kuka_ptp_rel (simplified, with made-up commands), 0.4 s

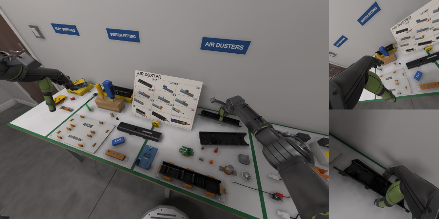R joints 58 26 -54 45 37 -56 37, 669 -321 25, -8 3 -100, 94 -33 -9, 74, tips 15 2 125, 23 91 125, 6 91 125, -10 40 66, -21 39 59. L joints 2 100 17 116 90 -70 31, 422 393 356, 0 0 -100, -100 0 0, 96, tips 15 12 123, 21 -106 124, 4 -106 125, -13 -107 122, -28 -104 102. Torso joints 463. Base. Camera 105 7 635, 71 5 -70, 7 -100 0

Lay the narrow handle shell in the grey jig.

R: GRIP(63.9)
R: SET_thumb({thumb_x 0.1, thumb_y 3.9, thumb_z 0.0})
R: SET_index({index_x 0.1, index_y -6.1, index_z -0.2})
R: SET_middle({middle_x 0.1, middle_y -5.8, middle_z 0.1})
